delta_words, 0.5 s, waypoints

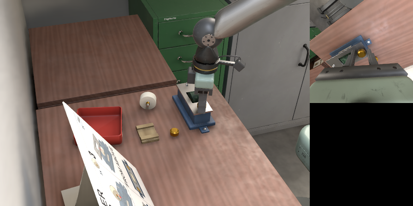R 132 703 896, 0 100 0, -14 0 -99, 35. Camera 774, 0 61 79, 100 0 0

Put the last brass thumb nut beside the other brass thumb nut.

R right 0 cw 59
